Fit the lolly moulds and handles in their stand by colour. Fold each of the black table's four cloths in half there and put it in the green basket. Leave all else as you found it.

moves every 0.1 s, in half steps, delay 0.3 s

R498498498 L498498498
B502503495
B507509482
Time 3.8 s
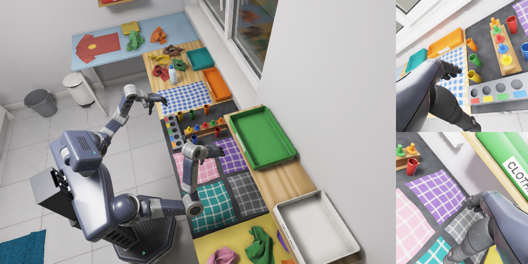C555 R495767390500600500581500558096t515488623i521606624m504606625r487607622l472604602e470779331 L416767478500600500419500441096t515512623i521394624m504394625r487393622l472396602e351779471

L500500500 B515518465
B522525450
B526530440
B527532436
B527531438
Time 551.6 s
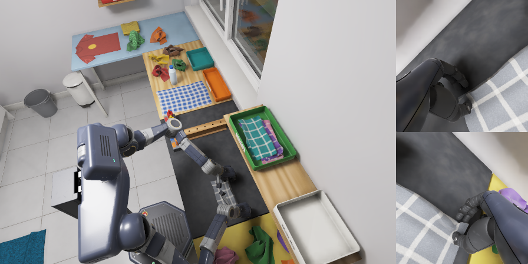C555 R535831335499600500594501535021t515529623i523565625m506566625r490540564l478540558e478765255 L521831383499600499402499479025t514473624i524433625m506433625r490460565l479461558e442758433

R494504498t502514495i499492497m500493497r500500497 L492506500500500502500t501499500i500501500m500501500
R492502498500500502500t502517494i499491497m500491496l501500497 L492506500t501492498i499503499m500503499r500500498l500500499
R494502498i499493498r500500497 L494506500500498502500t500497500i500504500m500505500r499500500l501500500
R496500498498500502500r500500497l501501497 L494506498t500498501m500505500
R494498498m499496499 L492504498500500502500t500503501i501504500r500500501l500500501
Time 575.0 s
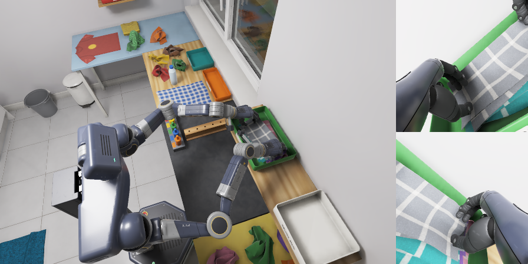C555 R571741381536593511586462535031t515524625i524569625m507570625r490540566l479539559e499722295 L548741426536593511409537481030t515476624i524430625m507431625r490459566l479461559e439733446

hold
R500492496 L498488498t501503500
R500482496i500501500m500501500 L498476498
R498474498500502500500 L498468498
R494472500500504502500t500498500i500502500m500502500 L496464500502502500500t500499500
R492480502500510504500t501499500 L492466504500504502500
R490490504500514504500t501498500i500502500m500502500 L490474506498504504500
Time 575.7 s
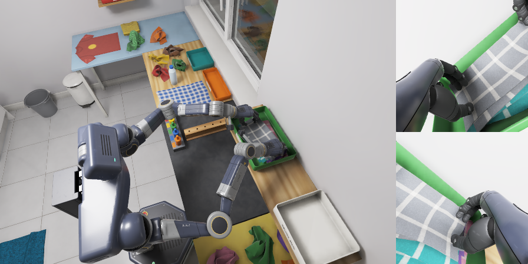C555 R571739381536593511586463535031t514523625i524570625m507570625r490540566l479539559e499722295 L548739426536593511409537480032t515478625i524430625m507431625r490459566l479461559e439732446

R488496505500516506500 L489478511498502506500e498480502
R488498505500518506500t500498500i500502500m500502500 L489482511498502506500e498482502
R490498502500518506500 L488482509498504506500e498484502
R488498505500518506500t500497500i500503500m500503500e490484533 L490482508496504506500
R488498505500518506500i500502500e490482535 L490480508496504504500
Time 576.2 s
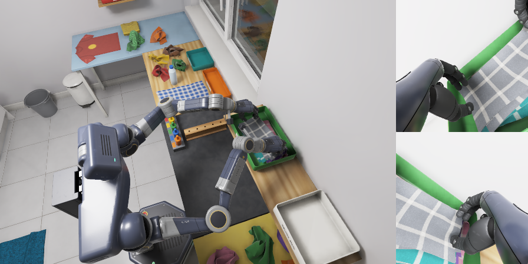C555 R569735382533594507591467525036t515521625i524572625m507572625r490540566l479539559e498717302 L547731428533594509407534483031t516477625i524430625m507431625r490459566l479461559e439726446

R490496504500518506500t500497500i500503500m500503500e488488537 L488480507498504504500
R490498504500518508500 L488482509498504506500
R488498503498518506500t500498500i500502500 L488482507498504506500
R488498503498518506500 L488482507498504506500
R488500503500516506500 L488482509498504504500
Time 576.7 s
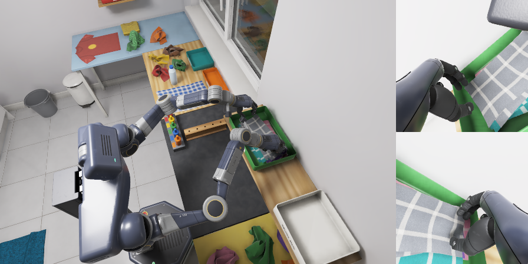C555 R567735383528596503595472510042t515518625i524575625m507576625r490540566l479539559e496714308 L544727430529596506406529485031t516477625i524430625m507431625r490459566l479461559e439723447

R486502503500516506500 L488484509498504504500
R486504503500518504500 L486484509500504504500
R484506503500518504500 L487484511500504504500
R484506501500516504500 L487486511
R484506499500514504500 L488486509500502502500
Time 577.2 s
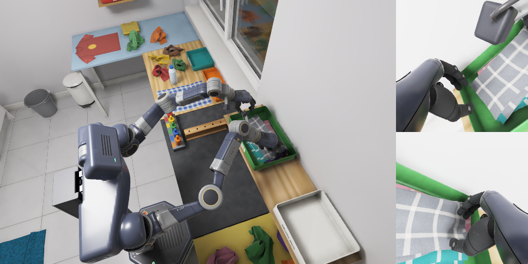C555 R564736385522597499597478494045t515517625i524577625m507577625r490540566l479539559e492712318 L541723433524597503404524488031t516477625i524430625m507431625r490459566l479461559e439719447

R486504499500512504500 L488488507500502502500
hold
R496500496500502500500
hold
hold
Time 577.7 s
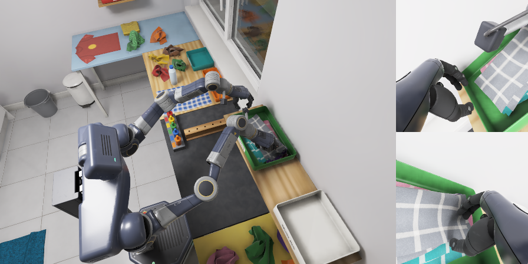C555 R561737386518598496596482479045t515517625i524577625m507577625r490540566l479539559e488711326 L538720437521598502403521491031t516477625i524430625m507431625r490459566l479461559e438717447

L498498496
hold
hold
L496496496
hold
hold
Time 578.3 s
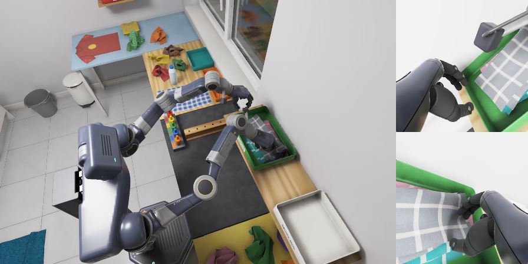C555 R561737386518598496596482479045t515517625i524577625m507577625r490540566l479539559e488711326 L538720437521598502403521491031t516477625i524430625m507431625r490459566l479461559e438717447

hold
R496506490t500499500m500501500
R495514484502502500500
R497518482502504500500
R497516484500504500500
R497514488
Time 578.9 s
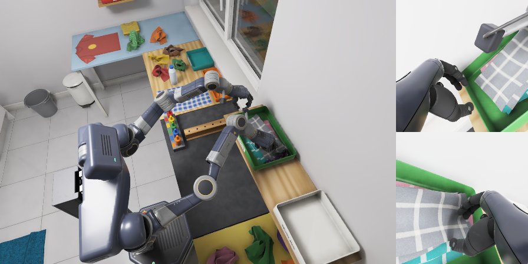C555 R560738386518598496596481479046t515516625i524577625m507577625r490540566l479539559e488712325 L538719436521598502403521491031t516477625i524430625m507431625r490459566l479461559e438717447

R498510494
R496508496
R496506496
hold
hold
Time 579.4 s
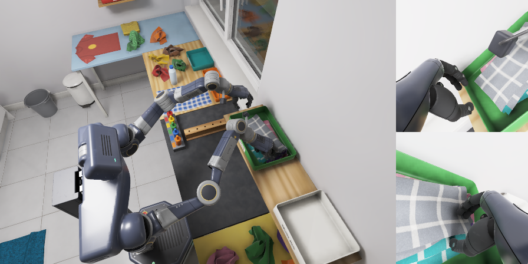C555 R560742383518598495595482477046t515516625i524577625m507578625r490540566l479539559e490715322 L538719436521598502403521491031t516477625i524430625m507431625r490459566l479461559e438717447

R500504496t500498500
hold
hold
R500504496500500502500
Rt500498500
R498504496500500504500
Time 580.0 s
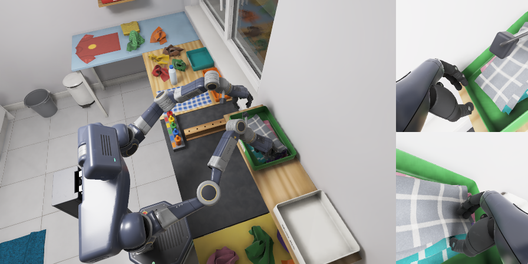C555 R560743383518598496596482477046t515517624i524577625m507578625r490540566l479539559e491715322 L538719436521598502403521491031t516477625i524430625m507431625r490459566l479461559e438717447

Rt500497500i500501500m500501500
R498504496502500502500
R498504496502500504500t500494500i500503500m499503500
R496504498t500494500
R494504498500502502500t500492500i500504500m500504500
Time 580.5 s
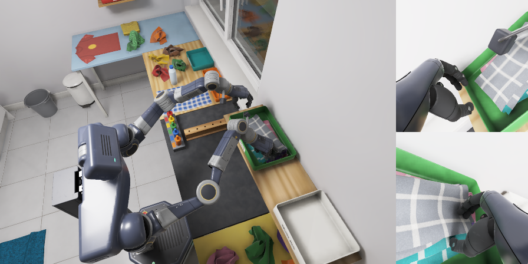C555 R560743383515599496596484477046t515516624i524578625m507578625r490540566l479539559e490715323 L538719436521598502403521491031t516477625i524430625m507431625r490459566l479461559e438717447

R492502498t500492500
R492502498500500502500t500490500i500503500m500505500
R492502498500500502500t500491500i500503500
R494502498t500492500m500502500
hold
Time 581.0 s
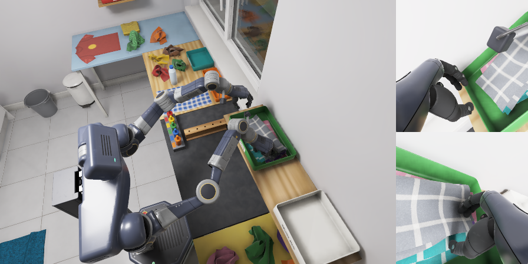C555 R559743383513599497596487476055t515511624i524582625m506582625r490540566l479539559e490714323 L538719436521598502403521491031t516477625i524430625m507431625r490459566l479461559e438717447

hold
Rt500497500
Rt500499500
hold
Rt501500500
R498504498502500502500t501501500
R498504498502500504500
Rt501501500
R498504496500500502500i500502500m500501500
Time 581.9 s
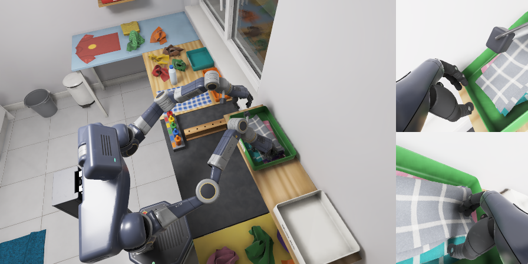C555 R559743383511599497596488475063t515506624i524584625m506585625r490540566l479539559e490714323 L538719436521598502403521491031t516477625i524430625m507431625r490459566l479461559e438717447

R498502496500502502500t501500501
Rt501499501i500503500m500502500
hold
R500504496500502500500t500498500i499504500m500503500
Rt500497500m500503501
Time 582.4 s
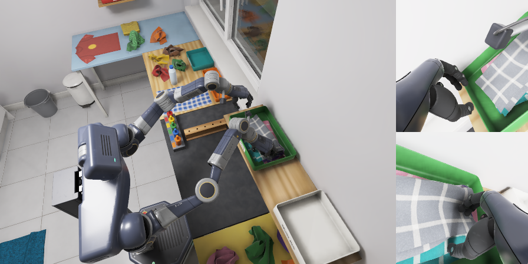C555 R559743383509600498596491474063t515507625i524586625m506586625r490540566l479539559e489714325 L538719436521598502403521491031t516477625i524430625m507431625r490459566l479461559e438717447

R498504498500502502500t500496500i499504500m500504501
Ri500503500
R498502496500502500500t501495499i500503500m500503500
R498502496
R498504496500502500500t501494499i501503500m500504500
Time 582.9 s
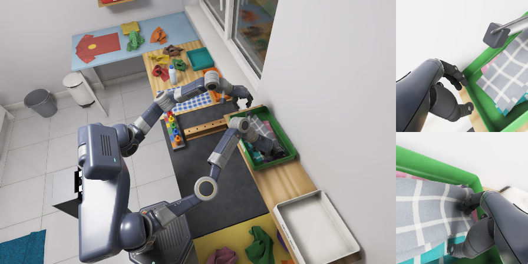C555 R559743383508600497596492473068t515506625i523589625m506589626r490540566l479539559e488713326 L538719436521598502403521491031t516477625i524430625m507431625r490459566l479461559e438717447

hold
R498502496502502502500
hold
R498502498500500500500m499501500
Rt500499500m499500500
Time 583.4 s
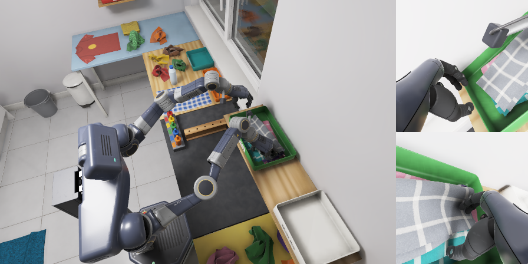C555 R559744383508600497596492472075t515502624i524592625m506592625r490540566l479539559e488713327 L538719436521598502403521491031t516477625i524430625m507431625r490459566l479461559e438717447

Ri500499500
R498500496t500500501
R498492496t501501501m500499500
R496482496
R496472494t500502500i500499500
R496468492500496498500m501499500 L498498496
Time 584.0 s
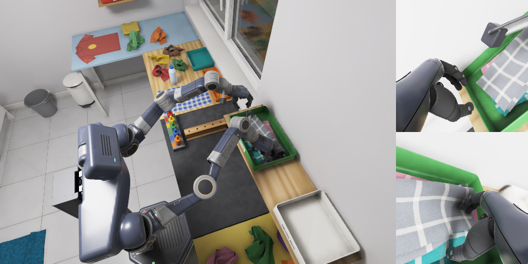C555 R559744384508600498595492471077t515500624i524592625m506592625r490540566l479539559e487713327 L538719436521598502403521491031t516477625i524430625m507431625r490459566l479461559e438717447

R496468490500488498500
R497470486500482498500
R497472484502480496500
R497474486502478496500e522494457
R497474486500478498500
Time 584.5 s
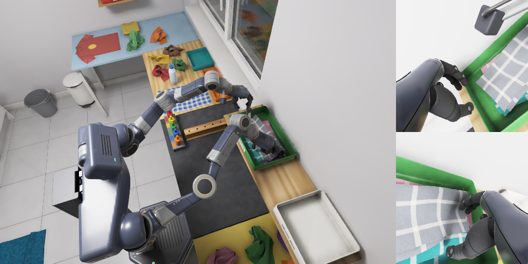C555 R559737383508600498596491475074t515502625i524591625m506591625r490540566l479539559e487710326 L538719437521598502403521491031t516477625i524430625m507431625r490459566l479461559e438717447

R497474486500478498500
R497476486502478496500
R497474486502480496500
R497474486500480498500
R497474488500478498500
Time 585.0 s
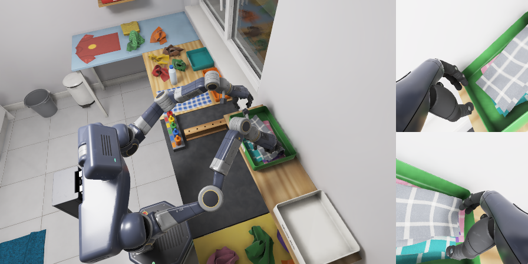C555 R559730380511599500599489495073t515502625i524591625m507591625r490540566l479539559e493709314 L538719436521598502403521491031t516477625i524430625m507431625r490459566l479461559e438717447

R497474488500478496500
R497474486502478496500
R497474486502480496500
R497476486500480498500
R497478488500482498500
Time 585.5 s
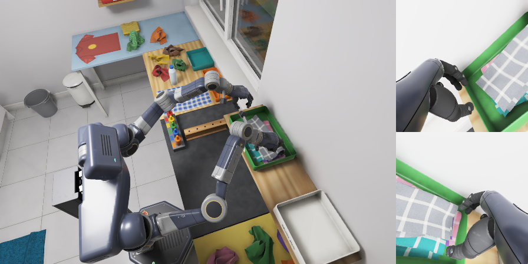C555 R559723378514599502598485515073t515502625i524591625m507591625r490540566l479539559e496708306 L538719436521598502403521491031t516477625i524430625m507431625r490459566l479461559e438717447

R498484490500488498500
R498490494500494498500
hold
hold
R498500498
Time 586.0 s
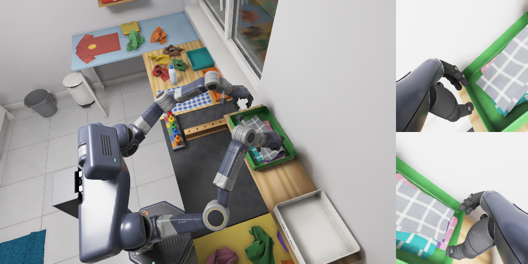C555 R559717375516599505593483531073t515502625i524591625m507591625r490540566l479539559e497708300 L538719436521598502403521491031t516477625i524430625m507431625r490459566l479461559e438717447

hold
hold
R498500498
R498502498
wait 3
R481498487500498500500t500499500i500501500m500501500e503498484 L481498489500500502500t499503500i500496500m500496500
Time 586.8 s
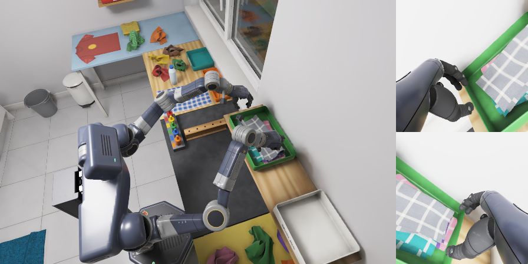C555 R559717375517598505593483532073t515502625i524591625m507591625r490540566l479539559e497708300 L538719436521598502403521491031t516477625i524430625m507431625r490459566l479461559e438717447

R463498474t500496500i500504500m500504500e506502464 L463498480
R446500459500498502500e508508452 L444498471500498502500t499509500i500491500m500490500
R434500453t500496500i500504500m500504500e505512446 L432498465502498502500t500503500i500498500m500497500
R427500450498498502500t500497500i500504500m500504500e503512448 L428498463502498504500t500509500i500491500m500491500
R427500450498498504500t500496500i500505500m500505500e499506448 L428498463t500502500i500498500m500498500
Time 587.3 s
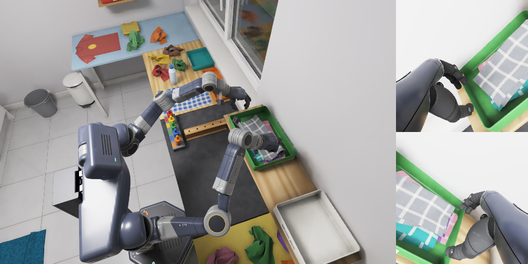C555 R554718372517598505593483533078t515500625i524593625m507593625r490540566l479539559e498708295 L533719434520598502403520491037t515479625i524427625m507427625r490459566l479461559e436718449

R430502451t500496500i500504500e498506452 L428500463500498504500t500510500i500490500m500490500
R430502451498498504500t500496500i500504500m500504500 L428500463500498506500t500502500i500499500m500499500
R427506450t500496499i500503500m500504500 L428504461500498506500t500510500i500491500m500491500e477498511
R429510449498498504500t500496499i500503499m500504500 L430510461500498504500t500503500i500497500m500497500e475498511
R433520449498498504500e492510450 L432518461500498504500t500511500i500489500m500489500
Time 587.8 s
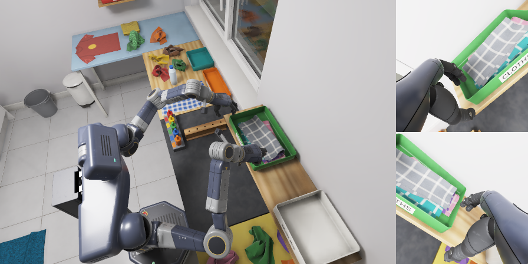C555 R533718358515599505592484535092t515493625i524601625m507600625r490540566l479539559e498711277 L512719423517598504402518489059t515490625i524416626m507416625r490459566l479461559e425719455

R438530451498496504500i500502500m500503500e485502443 L434528463498498506500t500505500i500495500m500495500
R442540451t500499500e481502439 L440538463498498506500t500512500i500488500m500488500
R446546453498498504500t500499500i500504499e477500437 L444542463498498504500t500506500i500495500m499494500
R448548455498498504500e477508441 L446544465498498504500t501511498i499492500m499489500
R450546456498496504500t500499500i500501500m499501500 L448544467498498506500t501506499i500495499m500494500
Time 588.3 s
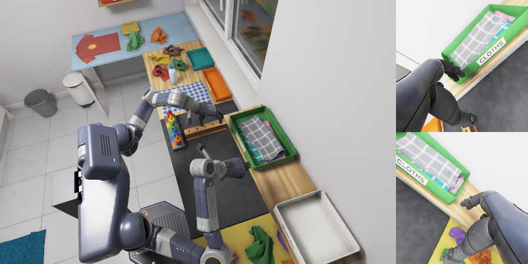C555 R517724346513599504592486537096t515489623i524603625m507605625r490540566l479539559e496713266 L495725414514599504402514487077t515499625i524407626m507407626r490459566l479461559e419721458

R458536466 L459534472t500506498i500493498m500494499
R471526477 L471524481500498502500t500503499i500496499
R485512489 L484512491500498502500m500498500
R496504496498500502500
hold
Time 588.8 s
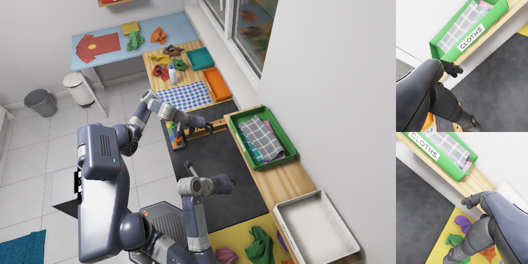C555 R505736335511599504591489539096t515488623i524606624m506606626r490540566l479539559e490717252 L483736406511599503402511485096t515511623i524395625m506395625r490459566l479461559e416726459

R498498500
hold
hold
L498500500
R498498500
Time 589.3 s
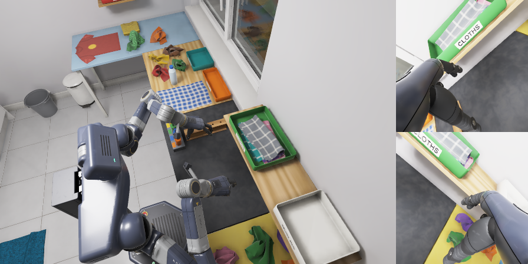C555 R504737334510599503591490539096t515488623i524606624m506606626r490540566l479539559e490718251 L482737405510599503402510484096t515512623i524394624m506394626r490459566l479461559e416726459

hold
hold
R498498498
hold
hold
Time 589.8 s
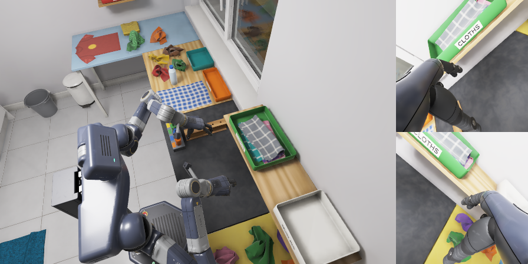C555 R504737334510599503591490539096t515488623i524606624m506606626r490540566l479539559e490718251 L482737406510599503402510484096t515512623i524394624m506394626r490459566l479461559e416727459

hold
hold
hold
hold
hold
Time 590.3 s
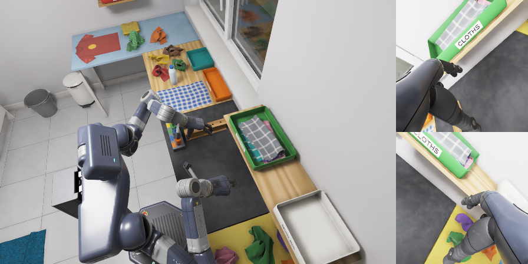C555 R504737334510599503591490539096t515488623i524606624m506606626r490540566l479539559e490718251 L482737406510599503402510484096t515512623i524394624m506394626r490459566l479461559e416727459

done
